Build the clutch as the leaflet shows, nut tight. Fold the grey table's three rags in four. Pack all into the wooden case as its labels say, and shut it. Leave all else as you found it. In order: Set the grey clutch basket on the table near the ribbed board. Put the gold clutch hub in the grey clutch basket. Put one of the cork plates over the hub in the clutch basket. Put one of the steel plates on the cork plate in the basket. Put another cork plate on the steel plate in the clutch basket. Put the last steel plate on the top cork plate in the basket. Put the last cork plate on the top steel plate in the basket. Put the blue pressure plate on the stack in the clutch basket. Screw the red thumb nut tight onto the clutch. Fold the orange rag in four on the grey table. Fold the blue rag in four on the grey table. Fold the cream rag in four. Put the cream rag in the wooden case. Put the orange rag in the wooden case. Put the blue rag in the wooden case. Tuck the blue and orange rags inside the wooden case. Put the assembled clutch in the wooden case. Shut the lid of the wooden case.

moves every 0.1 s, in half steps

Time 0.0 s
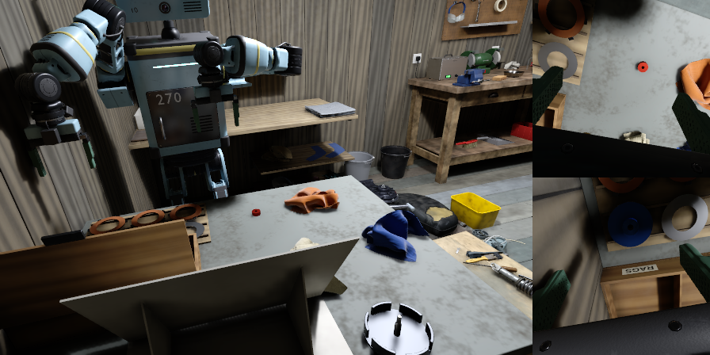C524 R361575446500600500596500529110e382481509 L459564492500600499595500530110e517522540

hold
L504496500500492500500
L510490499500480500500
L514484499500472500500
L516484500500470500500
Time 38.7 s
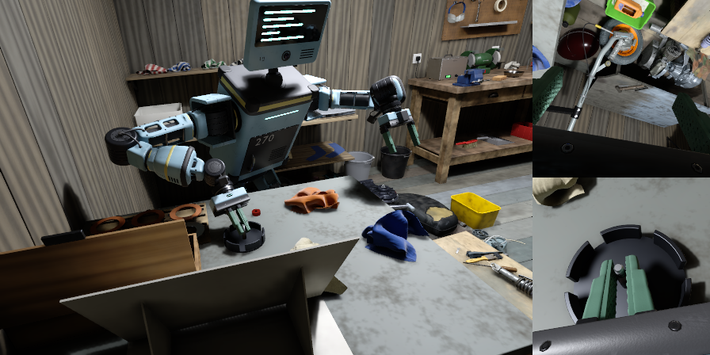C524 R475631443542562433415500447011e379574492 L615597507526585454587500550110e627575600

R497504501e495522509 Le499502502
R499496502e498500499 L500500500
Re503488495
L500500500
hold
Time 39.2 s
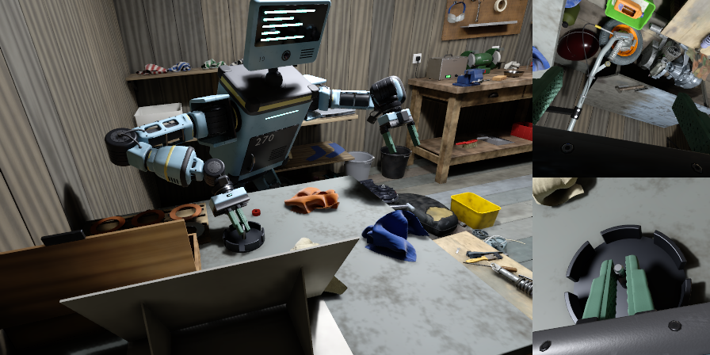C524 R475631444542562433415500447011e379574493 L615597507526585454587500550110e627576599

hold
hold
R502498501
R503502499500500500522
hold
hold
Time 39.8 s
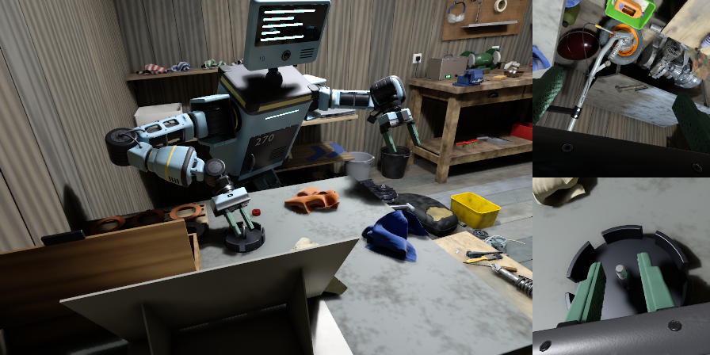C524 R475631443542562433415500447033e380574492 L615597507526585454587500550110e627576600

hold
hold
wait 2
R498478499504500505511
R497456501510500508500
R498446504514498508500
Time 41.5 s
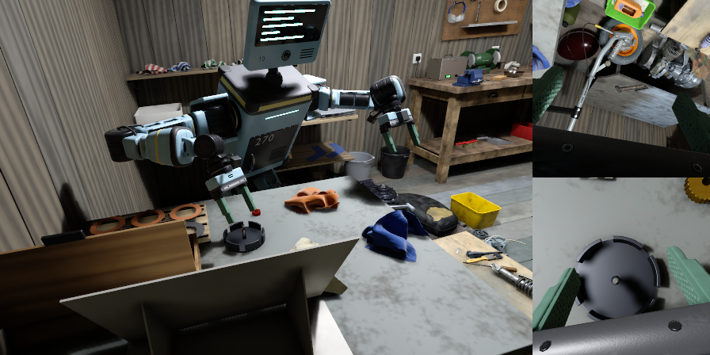C524 R475616442537585463445488417087e383570488 L615597507526585454587500550110e627576600

R500488496508470518500
R500490496508470518500
R501490494506470519500
R499490493505470521500
R499488493507470520500
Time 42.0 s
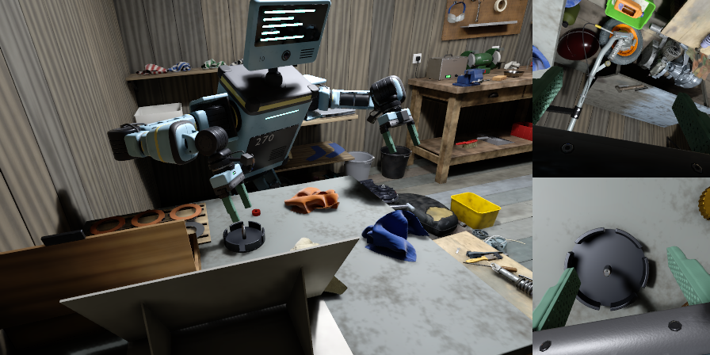C524 R475613440529594480476487404087e389568481 L615597507526585454587500550110e627576600

R499488493507470520500
R497488494506470519500e530480478 Le500498500
R497490494506472519500
R498488492506472519500
R499490493507470520500
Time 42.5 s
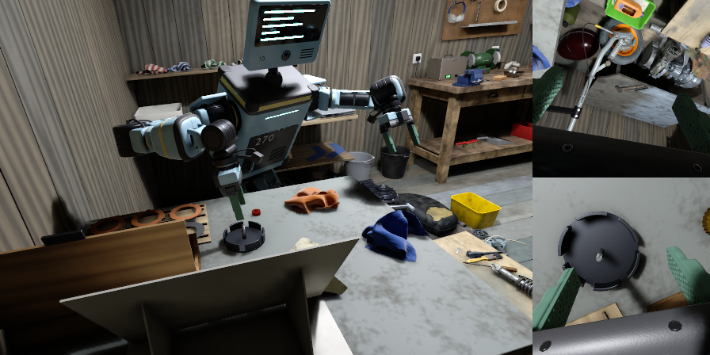C524 R475610438515599492505491401087e397563475 L615597507526585454587500550110e627575600

R498488492507470520500
R498488492507470520500
R497488494506472519500
R497492496503482511500
hold
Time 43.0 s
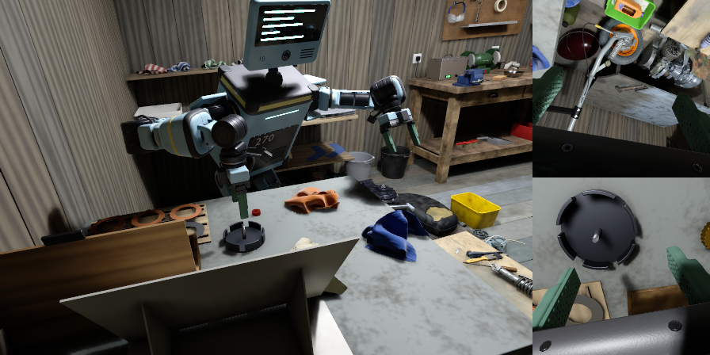C524 R474607437501600500530500405087e405560470 L615597507526585454587500550110e627575600

hold
hold
hold
hold
R501502498
hold
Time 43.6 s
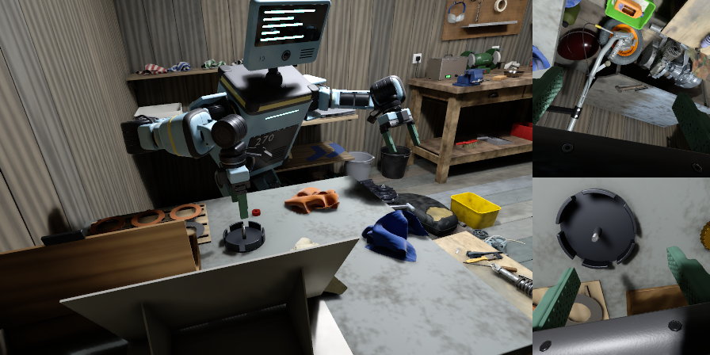C524 R474607436501600500530500405087e405560470 L615597507526585454587500550110e627575600

hold
hold
R502512471
R503524440
R504530427
R503528428
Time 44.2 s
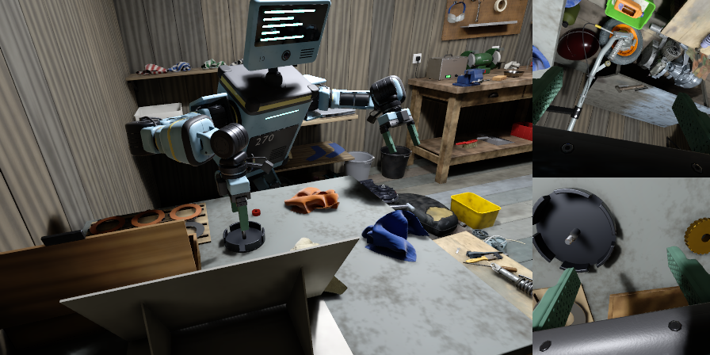C524 R475611426501600501530500405087e410561468 L615597507526585454587500550110e627575600

R503528428499500502500e541496484
R503528428
R503526428
R503528428
R504528427
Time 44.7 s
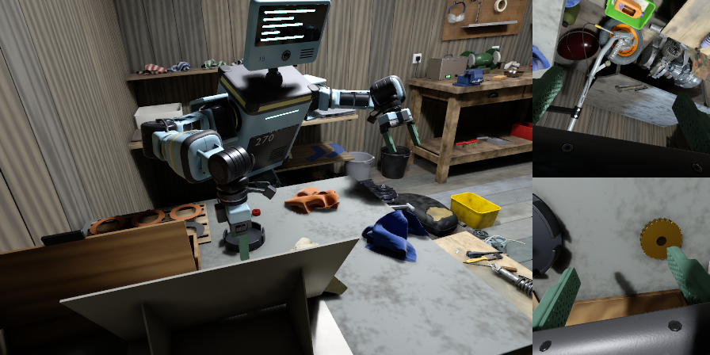C524 R475618407500600501530501405087e423562463 L615597507526585454587500550110e627575600

R504526434498500499500
R502516458
hold
hold
hold
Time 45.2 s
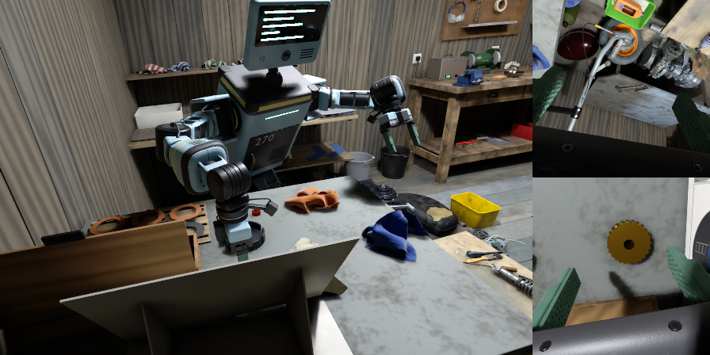C524 R475622398500600500530500405087e431564461 L615597507526585454587500550110e627575600

hold
hold
R503520495500500500487
R505538491
R506548489
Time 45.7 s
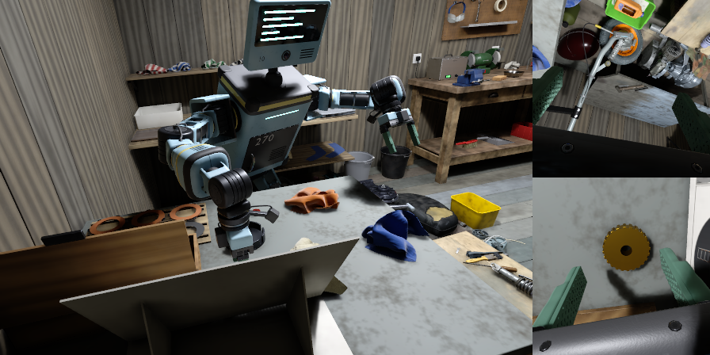C524 R476627397500600500530500405074e432565460 L615597507526585454587500550110e627575600

R506544489500502500500
R503538495
R501530498
R500526500
R500524500
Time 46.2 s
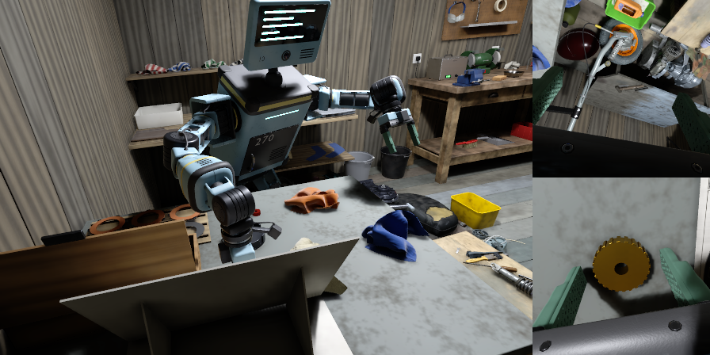C524 R476636396500600500530500404074e435570460 L615597507526585454587500550110e627575600

R500516500
hold
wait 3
R500500500500500500460
R500500500500500500460
R500500500500500500460
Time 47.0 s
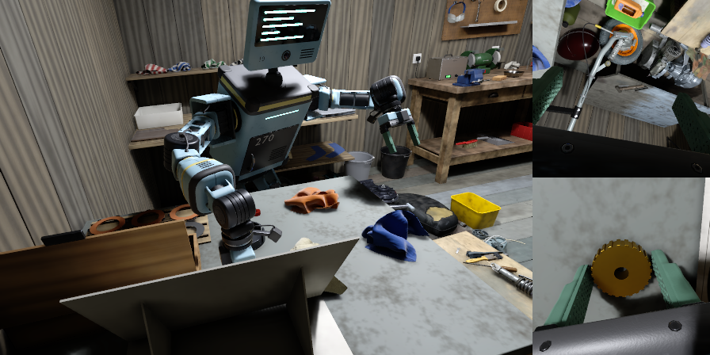C524 R476638396500600500530500404055e435571460 L615597507526585454587500550110e627575600

R500500500500500500460
R500500500500500500490
R500500500500500500490
R500500500500500500490
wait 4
R498484504
R499468506
R501458507
R500456512
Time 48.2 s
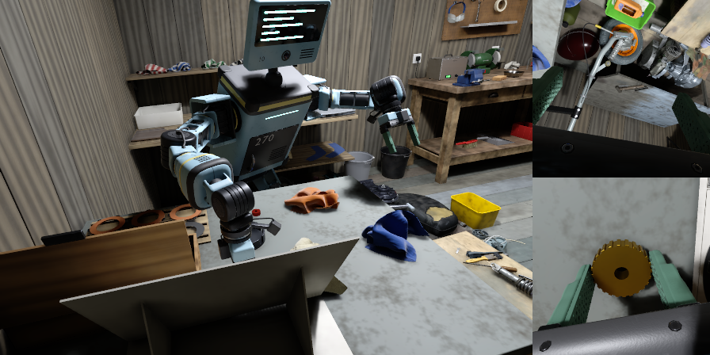C524 R476632397500600500530500404055e433568460 L615597507526585454587500550110e627575600

R501454532
R501454553
R501452564e444472515
R503454565e448476515
R499472572e450486521
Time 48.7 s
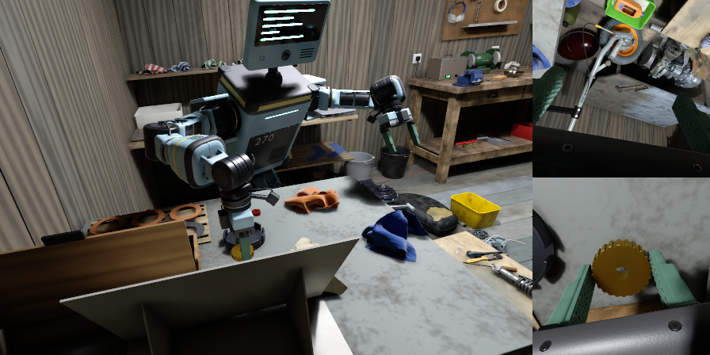C524 R477620410500600499530499404055e421562463 L615596507526585454587500550110e627575600

R494490579
R490498581
R492498582
R492500582
R493500583
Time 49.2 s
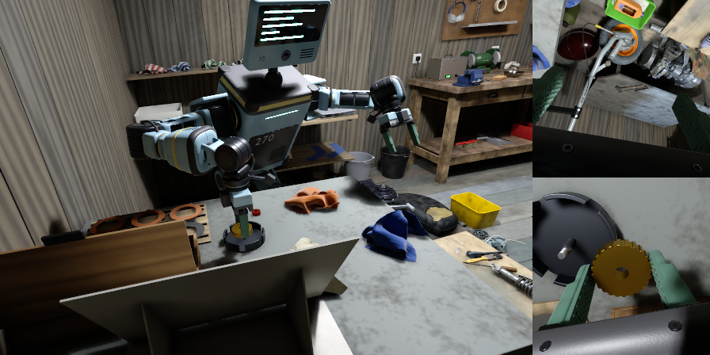C524 R475619429500600500530500404055e408563469 L615597507526585454587500550110e627575600

R493498580500498500500
R494500574
R495512547
R499522518
R502518501
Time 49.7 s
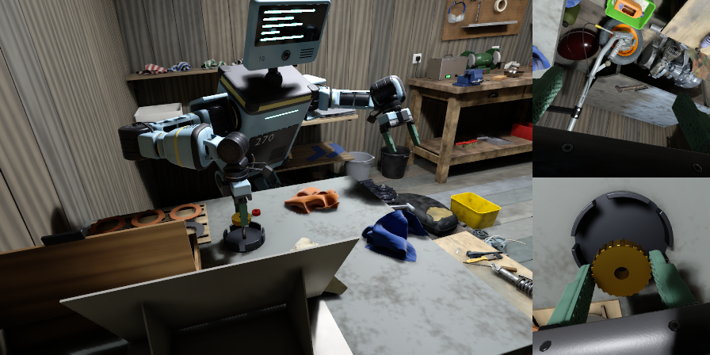C524 R473622446500600499530499405055e401565472 L615597507526585454587500550110e627575600

R501506498
hold
hold
hold
hold
R500504500
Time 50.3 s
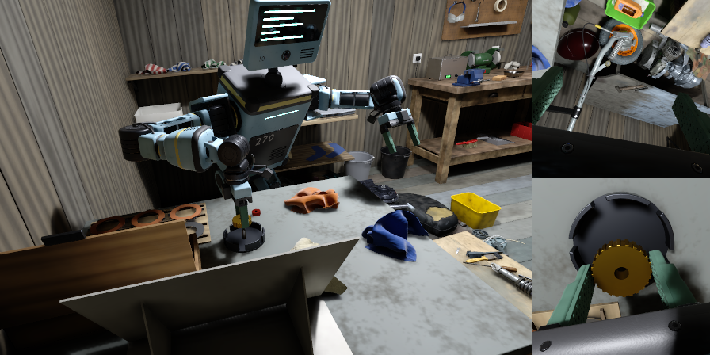C524 R474623446500600500530500405055e401565472 L615597507526585454587500550110e627575600

R500508500
R499510502
R500510500
R500510500
R502508501
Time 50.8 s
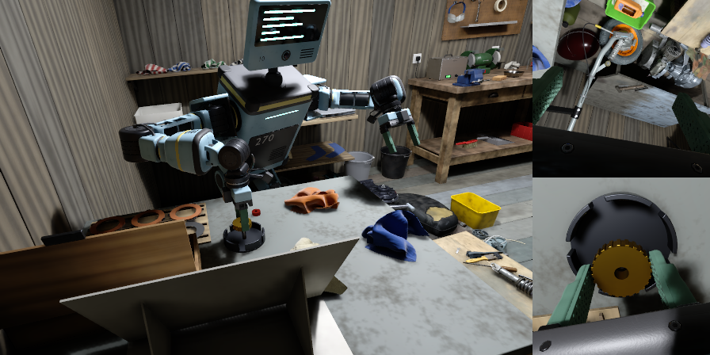C524 R473625446500600500530500405055e401566472 L615597507526585454587500550110e627575600

R502508501
R500510500
R500510500
R500510500e501498498
R500510500e501494498
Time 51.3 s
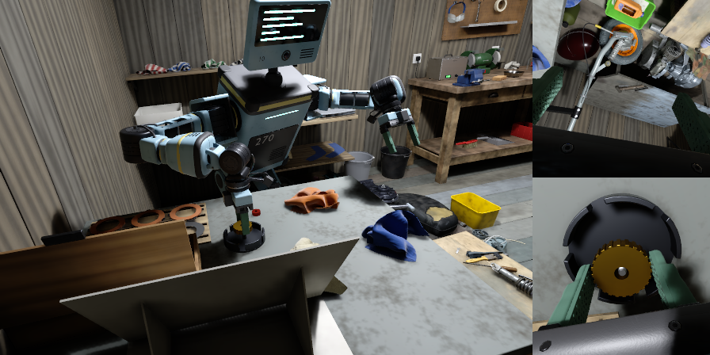C524 R474628446500600500530500405055e402566472 L615597507526585454587500550110e627575600

R500510500
R499510502
R497510501
R499510502502502501500
R499510502
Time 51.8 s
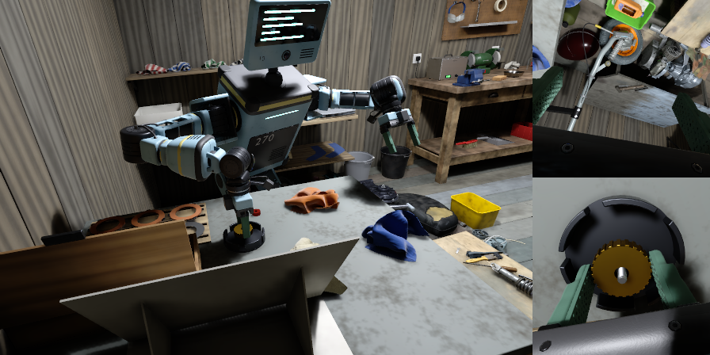C524 R474631446500600499530499405055e402566472 L615597507526585454587500550110e627575600

R498510499
R498510499
R499510502
R499510502
R500510500
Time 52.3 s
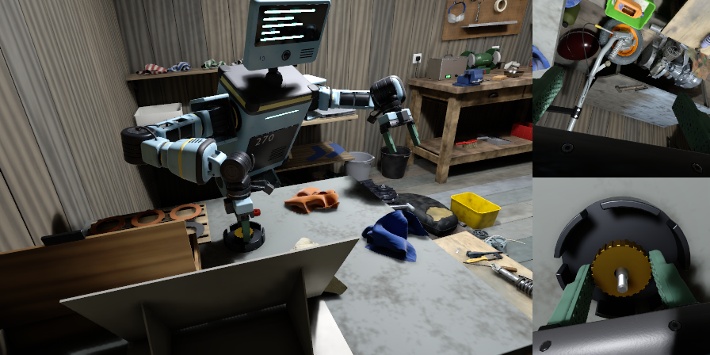C524 R474634446500600500530500404055e402567471 L615597507526585454587500550110e627575600

R498510499
R498510499
R499510502
hold
R500500500
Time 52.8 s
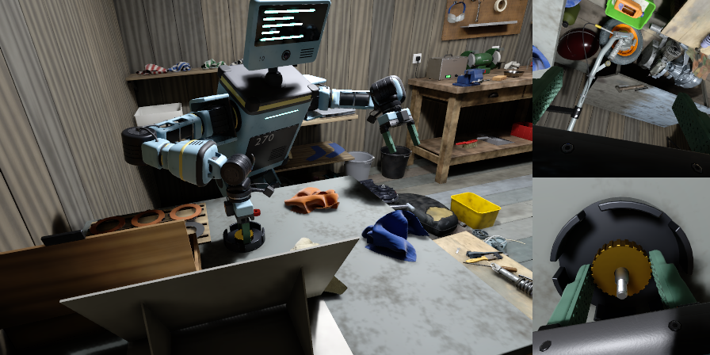C524 R474636446500600500530500404055e403568471 L615597507526585454587500550110e627575600

hold
hold
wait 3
R499500502500500500511
hold
hold
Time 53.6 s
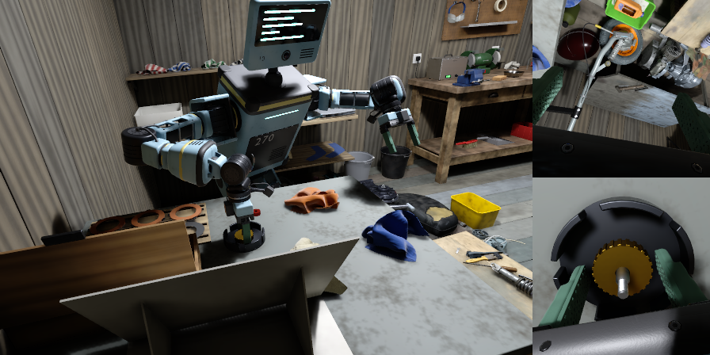C524 R474636446500600500529500404066e402568471 L615597507526585454587500550110e627575600

hold
R500498500
R500478500
R500454500
R500440500
R497442501500500500478
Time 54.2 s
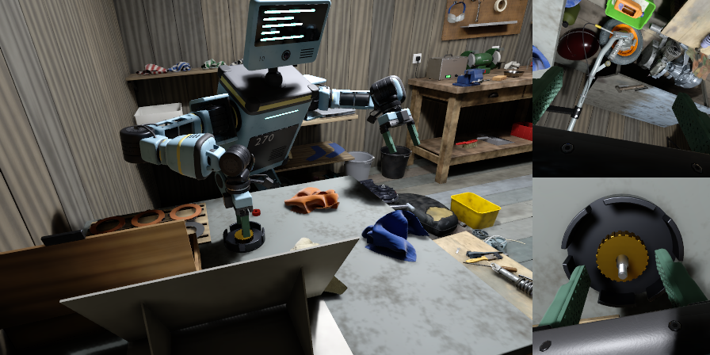C524 R474628446500600500529500404066e402566472 L615597507526585454587500550110e627575600

R486460504500512500500
R475480509500526500500
R466492511500534500500
R466494513502536501500
R467492514502536501500
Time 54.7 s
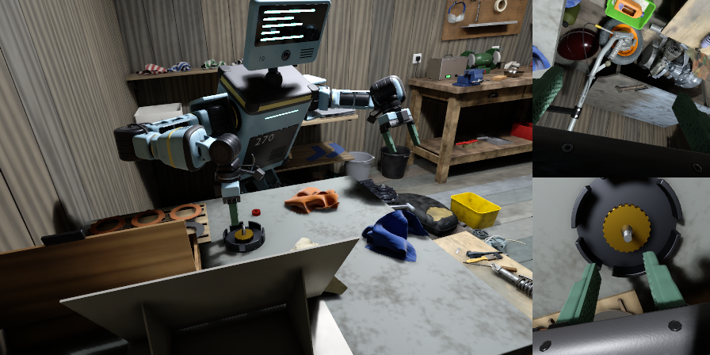C524 R467622448500600500507500400044e396566476 L615597507526585454587500550110e627575600

R468492512500534500500
R466492511500534500500
R466492511500534500500
R466494513500534500500
R466494511500534500500
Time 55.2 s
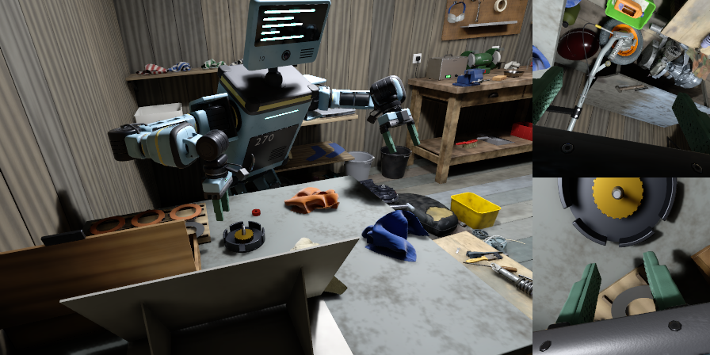C524 R459620451500600500478500402044e388568483 L615597507526585454587500550110e627575600

R468492512500536500500
R468492512500536500500
R466492513502534501500
R466492513502534501500
R466494511500534500500
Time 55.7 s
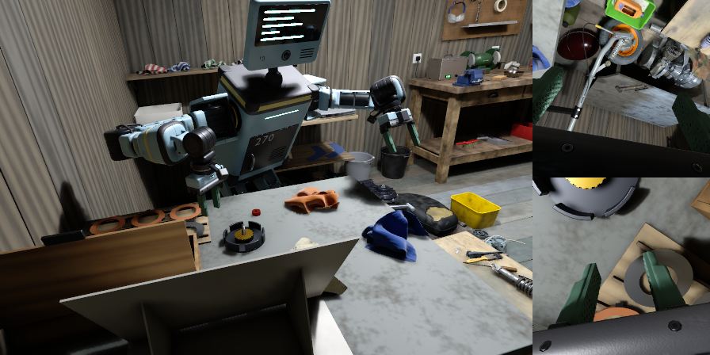C524 R450618455500600500448500415044e381570490 L615597507526585454587500550110e627575600

R468494512500534500500
R466492511500534500500e480516528 Le500498500
R468492512500534500500
R468492512500534500500
R466494513502534501500
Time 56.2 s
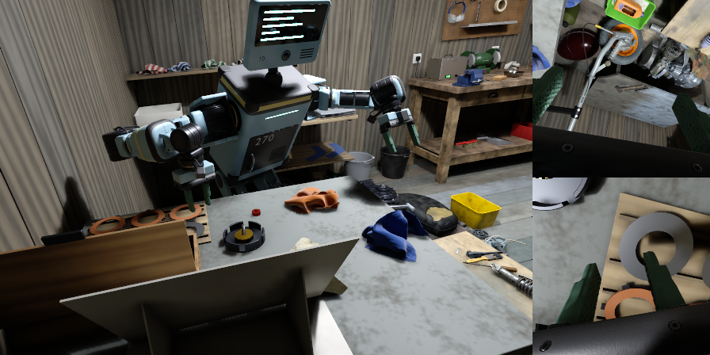C524 R441615459500600500421500438044e376574498 L615597507526585454587500550110e627575600

R466494513502534501500
R466492513500536500500
R468492512500536500500
R468492512500532500500e486516529
R479496509500520500500
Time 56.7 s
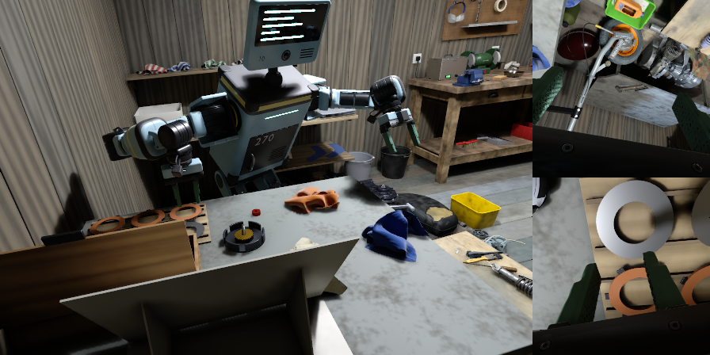C524 R432613462500600500406500466044e371577506 L615597507526585454587500550110e627575600

R492500502500508500500
hold
R501500498
hold
hold
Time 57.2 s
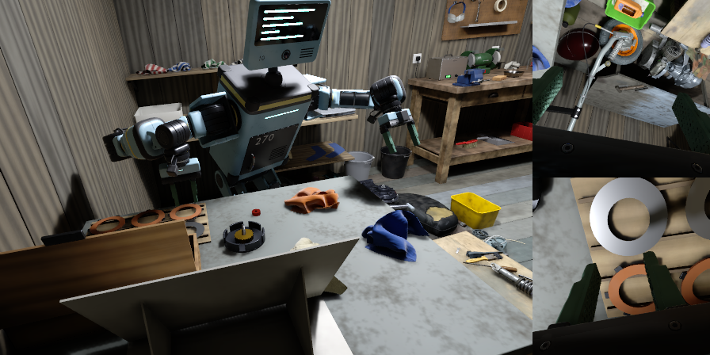C524 R431613462500600500405500470044e371578507 L615597507526585454587500550110e627575600

hold
R504500497 B500500498
R508500498500498500500 B500500496
R511500497 B500500494
R515500494500498500500 B500500493
R518500492500496500500 B500500491
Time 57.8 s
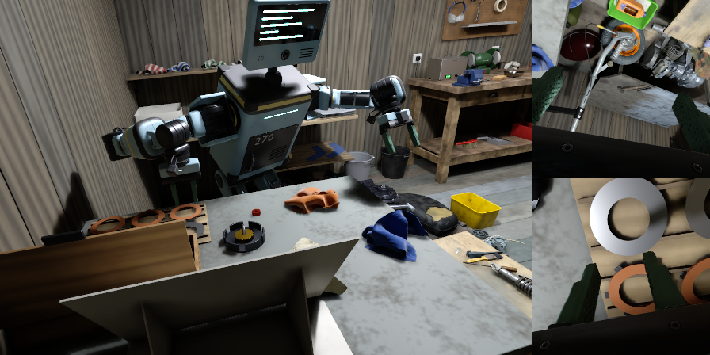C524 R431613462500600500405500470044e370576506 L613597505526585454588500548110e627575598

R523500492500494500500 B500500489
R525500491500494500500 B500500487
R528500490500494500500 B500500485
R531500489500494500500 B500500484
R534500487500494500500 B500500483
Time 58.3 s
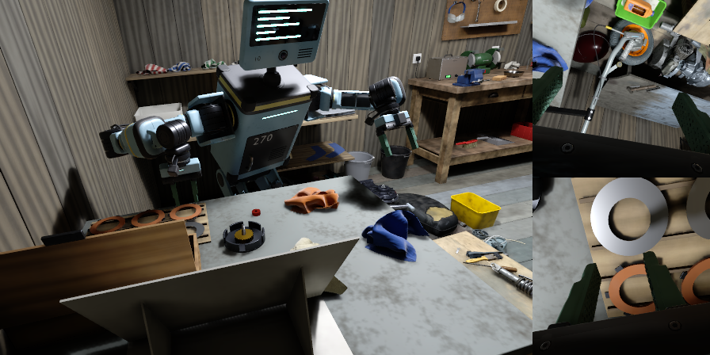C524 R431613462500600500405500469044e369573505 L609597499523585453590500544110e627575590

R535500485500492500500 B500500481
R537500486500492500500 B500500480
R540500485500492500500 B500500478
R543500485500490500500 B500500478
R544500483500490500500 B500500477
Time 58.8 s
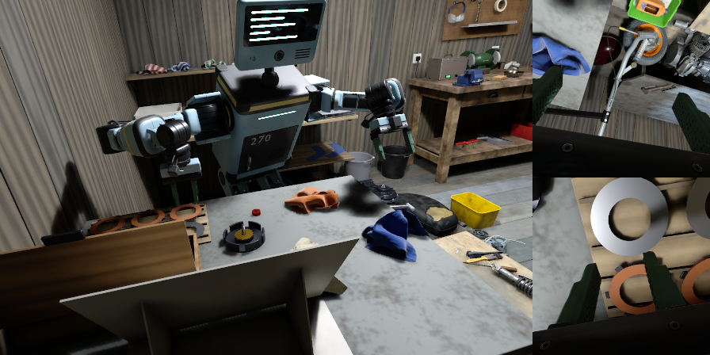C524 R431613462499600500405500469044e368569504 L601597489520585451593500537110e626575579

R545498484498490499500 B500500477
R545498484498490499500 B500500476
R545500484500490500500 B500500476
R545500484500490500500 B500500476
R546500482500492500500 B500500476
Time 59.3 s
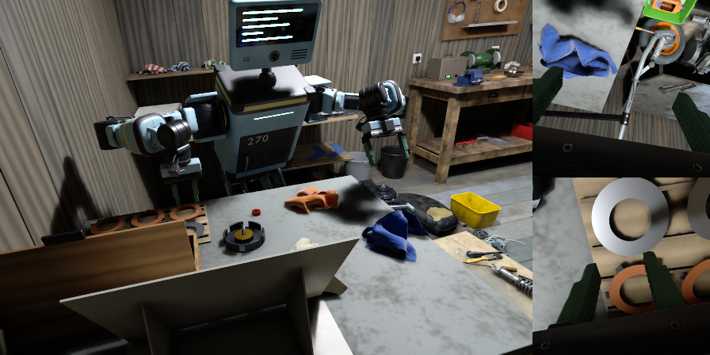C524 R431613462499600500405499469044e368566504 L591597479515585449596500528110e624575567

R546500482500492500500 B500500475
R545500484500490500500 B500500476
R543500485500490500500e529486468 B500500477
R543500485501490498500e528484470 B500500477
R541500484498492499500 B500500478
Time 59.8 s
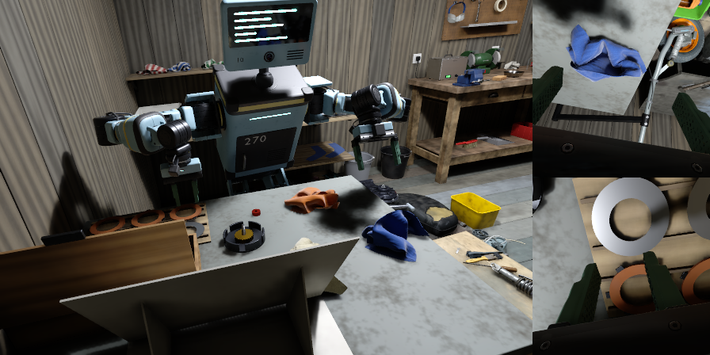C524 R431613462500600500405500469044e368562504 L580597470511585448598500520110e621575555

R540500485498492499500 B500500479
R537500486500492500500 B500500480
R534500487500492500500 B500500481
R532500488500492500500 B500500483
R529500489500494500500 B500500485
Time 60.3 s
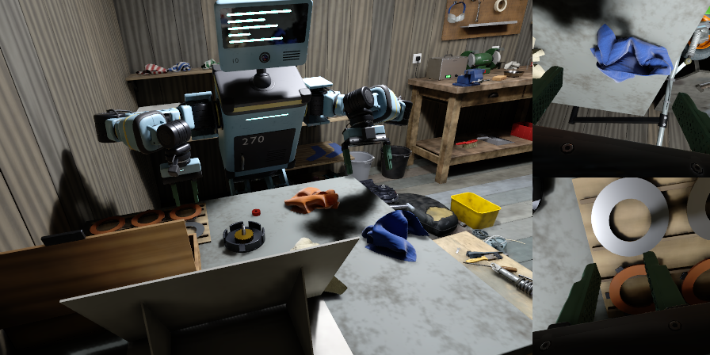C524 R431613462500600500405500469044e368560505 L571597464507585448599500512110e618575545

R527500492500494500500 B500500486
R524498493 B500500487
R520498493500496500500 B500500489
R515500493500496500500 B500500491
R512502495 B500500493
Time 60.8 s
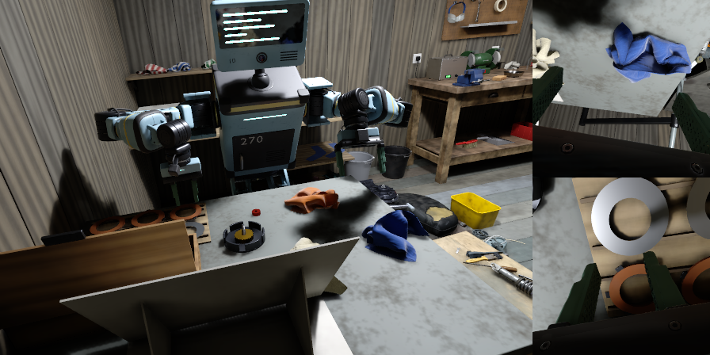C524 R431613462499600500405500469044e368560506 L565597460504585447600500508110e615575539

R509500496500498500500 B500500495
R505500498
R503500499
hold
hold
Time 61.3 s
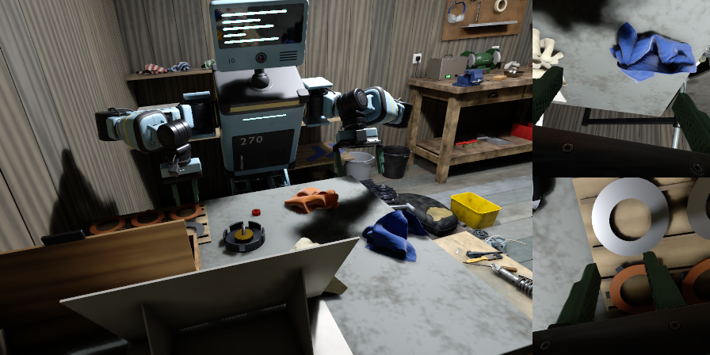C524 R431613462499600500405500469044e369559506 L564597459504585447600500507110e615575538

R501502503500500500497
R500512521500502500500
R501524539500504500500
R501530548500504500500
R501528548500506500500
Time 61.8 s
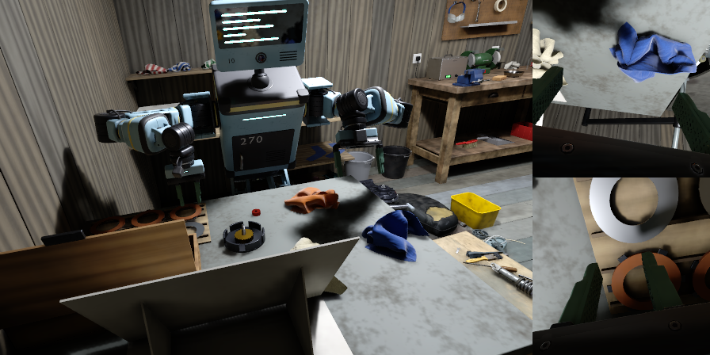C524 R432617469499600500404499471041e366561508 L564597459504585447600500507110e615575538

R503528549
R503530549501504498500
R503530549501506498500
R501530548500506500500
R502528547500504500500
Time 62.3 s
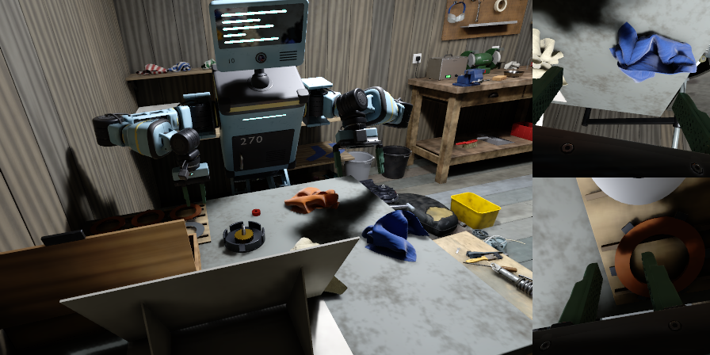C524 R432626483500600500403500476041e362565512 L564597459504585447600500507110e615575538

R503530545500504500500
R503530529e495502504
R500530512
R500528500
R500526500
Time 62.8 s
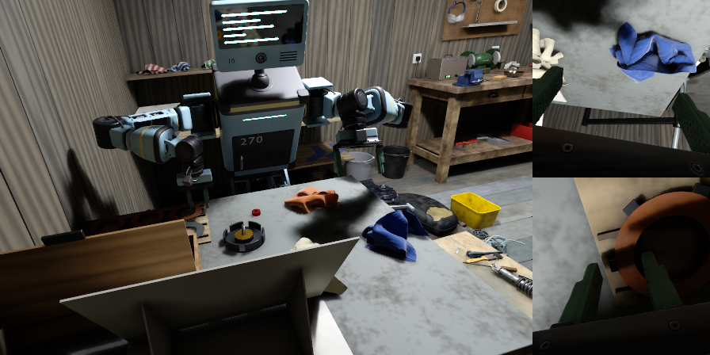C524 R433634488500600500402500478041e361567514 L564597459504585447600500507110e615575538

R500516500
hold
hold
hold
R499500497500500500460
hold
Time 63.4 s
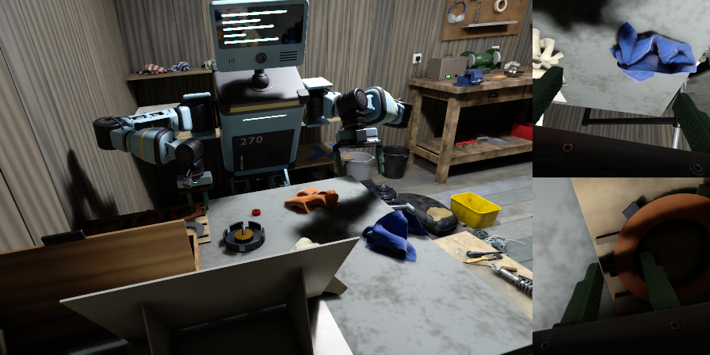C524 R433635488500600500402500478038e361568513 L564597459504585447600500507110e615575538

hold
hold
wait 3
R500490500
R500480500
R500474500
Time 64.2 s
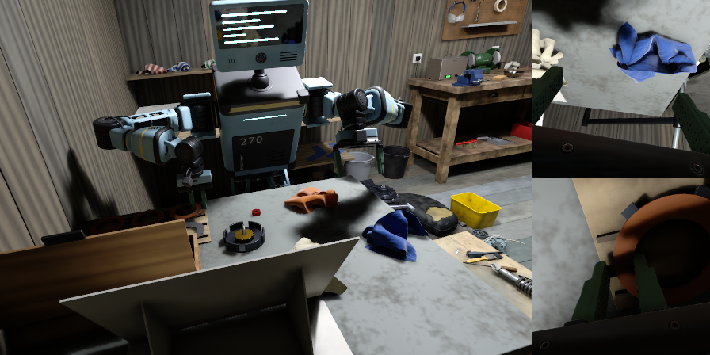C524 R433634488500600500402500478025e361567514 L564597459504585447600500507110e615575538

R503474499
R519466485
R539458474
R548454467
R550456466
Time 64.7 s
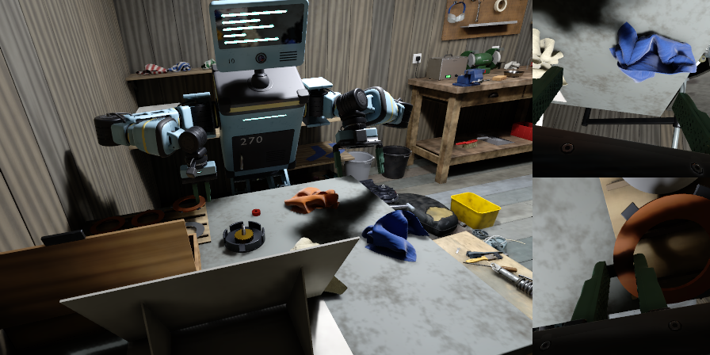C524 R439623483500600500402500478025e367563507 L564597459504585447600500507110e615575538

R551474464500496500500
R554492463500490500500e551486457
R556500460500488500500e555490457
R556500460500488500500e555492462
R558500461500490500500e557496463
